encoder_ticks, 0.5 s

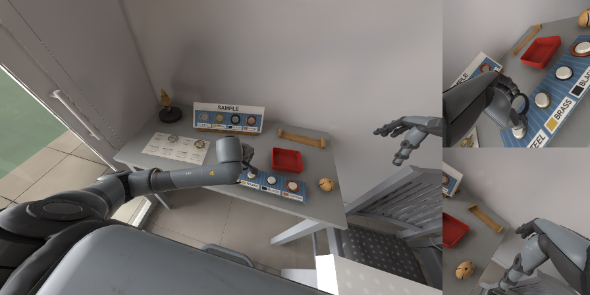R joints 38 111 -42 103 -79 47 -165, 533 -396 252, -1 1 -100, 100 -3 -1, 96, tips 17 -13 122, 29 106 123, 6 107 124, -18 107 121. L joints 27 37 -56 124 13 -80 54, 478 19 65, 0 1 -100, -95 32 1, 49, tips 17 -13 123, 26 -78 124, 6 -78 125, -13 -41 59. Torso joints 696. Base. Camera 124 20 595, 61 17 -78, 26 -96 0
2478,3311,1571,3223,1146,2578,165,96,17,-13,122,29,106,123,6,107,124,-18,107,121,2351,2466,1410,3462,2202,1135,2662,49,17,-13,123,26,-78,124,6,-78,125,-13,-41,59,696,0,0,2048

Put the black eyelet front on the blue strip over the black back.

2479,3311,1571,3223,1147,2579,165,96,17,-14,122,30,106,123,6,107,124,-18,107,121,2426,2259,1302,3323,2115,1071,2741,34,18,-19,123,26,-75,124,6,-75,124,-13,-41,59,696,0,0,2048
